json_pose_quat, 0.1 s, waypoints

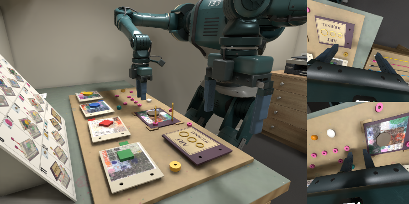R 379 -36 870, 1 0 -100, 0 100 0, 30. L 366 399 945, 0 0 -100, 0 100 0, 110. Base. Camera 664 649 1097, -42 -85 -32, -90 45 -1
{"right": {"position": [0.379, -0.036, 0.870], "rotation": [0.005, -0.002, 1.000, -0.001], "gripper": 0.030}, "left": {"position": [0.366, 0.399, 0.945], "rotation": [0.000, -0.001, 1.000, -0.001], "gripper": 0.110}, "base": [0.000, 0.000, 0.000]}

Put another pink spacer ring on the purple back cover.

{"right": {"position": [0.373, -0.070, 0.857], "rotation": [0.000, 0.000, 1.000, 0.000]}, "base": [-0.001, 0.000, 0.000]}
